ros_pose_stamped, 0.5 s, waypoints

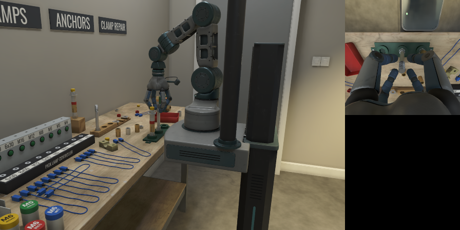R 325 -217 135, 0 0 -100, 71 71 0, 40, tips 0 -29 158, 29 0 157, 0 30 157, -30 0 157. Base. Camera -146 1024 452, 29 -92 -26, -95 -31 1
pose: {position: {x: 0.3252, y: -0.2169, z: 0.1354}, orientation: {x: 0.383, y: 0.924, z: 0.001, w: 0.001}}
gripper: {position: 0.0400}
thumb: {thumb_x: 0.0000, thumb_y: -0.0291, thumb_z: 0.1578}
index: {index_x: 0.0295, index_y: 0.0000, index_z: 0.1573}
middle: {middle_x: 0.0000, middle_y: 0.0299, middle_z: 0.1574}
ring: {ring_x: -0.0296, ring_y: 0.0000, ring_z: 0.1574}
base: {forward: 0.0000, left: 0.0000, turn_left: 0.000}

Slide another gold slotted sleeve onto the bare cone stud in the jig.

pose: {position: {x: 0.3607, y: -0.1943, z: 0.2014}, orientation: {x: 0.434, y: 0.901, z: -0.003, w: 0.000}}
index: {index_x: 0.0304, index_y: 0.0000, index_z: 0.1574}
middle: {middle_x: 0.0000, middle_y: 0.0307, middle_z: 0.1576}
ring: {ring_x: -0.0305, ring_y: 0.0000, ring_z: 0.1572}
